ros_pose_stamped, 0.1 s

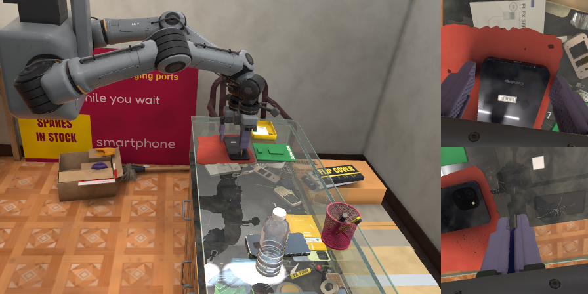R 621 -76 1060, 0 0 -100, 0 -100 0, 9. L 621 116 981, 0 0 -100, 100 4 0, 86. Base. Camera 348 -1236 1723, 14 85 -50, 99 -11 9
right_pose: {position: {x: 0.6210, y: -0.0756, z: 1.0605}, orientation: {x: 1.000, y: 0.000, z: 0.000, w: 0.000}}
right_gripper: {position: 0.0090}
left_pose: {position: {x: 0.6214, y: 0.1162, z: 0.9815}, orientation: {x: -0.692, y: -0.722, z: -0.002, w: 0.000}}
left_gripper: {position: 0.0859}
base: {forward: 0.0000, left: 0.0000, turn_left: 0.000}

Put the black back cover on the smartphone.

right_pose: {position: {x: 0.6210, y: -0.0756, z: 1.0606}, orientation: {x: 1.000, y: 0.000, z: 0.000, w: 0.000}}
right_gripper: {position: 0.0000}
left_pose: {position: {x: 0.6214, y: 0.1162, z: 0.9865}, orientation: {x: -0.692, y: -0.722, z: -0.002, w: 0.000}}
base: {forward: 0.0000, left: -0.0001, turn_left: 0.000}
